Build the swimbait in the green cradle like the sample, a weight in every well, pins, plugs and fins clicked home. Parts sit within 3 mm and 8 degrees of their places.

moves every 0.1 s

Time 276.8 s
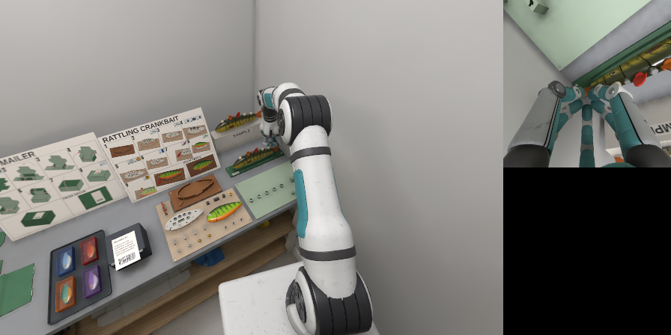C549 R527676441516598508452501588010t500484644i512496642m507509642r493510642l488496642e528572344

R503503503501500498500t500500501i500500501m500501501r500500501l500500501
R503502503502500498500t500494504i509498505m505508505r495507505l491498505
R503502503502500498500
R503502503501500498500t500498501m503504502r497504502
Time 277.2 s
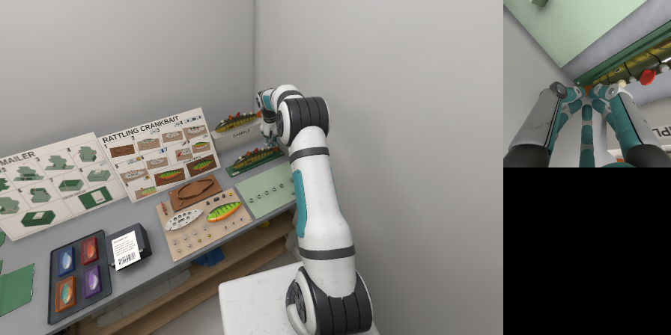C549 R528677443519598510452501588020t500481646i517494646m510514646r490514646l483495646e528573345

R503503504501500498500
R503503503501500498500m501501500
R503503503501500498500
R503502503
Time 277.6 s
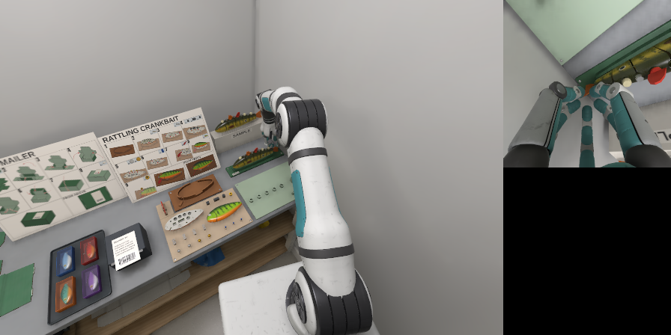C549 R529679445523597511452501588023t500480646i519494647m511516647r488516647l481494647e527575346

R503502502501500499500
R503502502501500498500
R503503502501500498500
R503503502501500499500
